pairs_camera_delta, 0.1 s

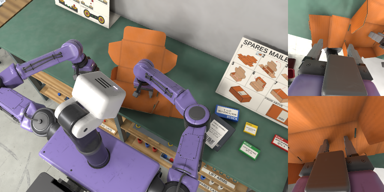R 6 -13 1291, 3 49 87, 97 20 -15, 50. L -242 -84 1249, 29 53 80, 92 7 -38, 80. Base. Camera 1131, -3 -49 -87

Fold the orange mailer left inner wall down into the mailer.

R: position x=+0 y=+5 z=+9 rotation rx=-0.2 ry=-0.1 rz=+0.1 | L: position x=-35 y=+6 z=+34 rotation rx=+1.9 ry=-5.6 rz=+3.1
